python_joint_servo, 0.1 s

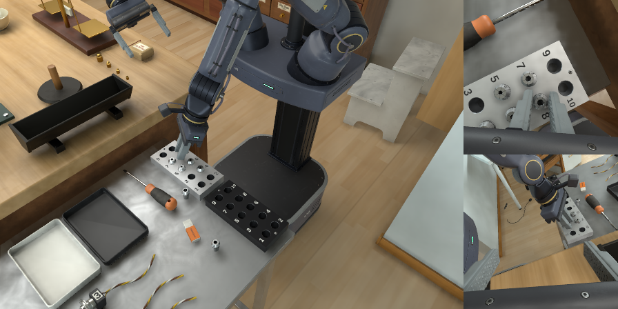R joints 6 24 -16 103 42 74 66, 434 -182 263, 4 83 -56, 96 -19 -22, 110. L joints -35 61 -27 99 46 12 125, 526 23 41, 31 -19 -93, -52 -85 0, 20. Torso joints 539. Camera 968 593 787, -52 -45 -73, -67 74 3
right.servo_j([0.113, 0.413, -0.285, 1.790, 0.741, 1.285, 1.148])
right.gripper.move(0.110)
left.servo_j([-0.614, 1.073, -0.473, 1.729, 0.801, 0.212, 2.188])
left.gripper.move(0.020)
torso.move(0.539)

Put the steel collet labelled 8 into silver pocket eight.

left.servo_j([-0.613, 1.075, -0.473, 1.728, 0.801, 0.211, 2.188])
left.gripper.move(0.035)
